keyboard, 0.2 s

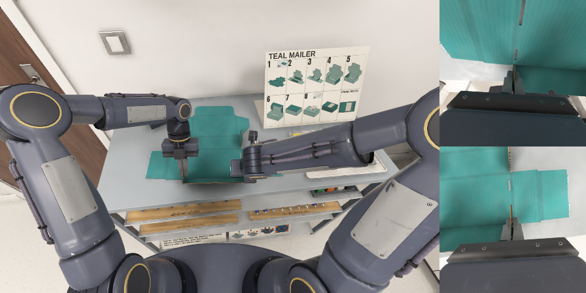R 87 588 350, -1 91 42, 100 0 3, 2. L -123 589 347, 2 91 -41, 100 0 3, 2. Base. Head 0 52. Camera 1493, 0 79 61, 100 0 0

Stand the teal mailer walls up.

R> x2 L> s1 x2
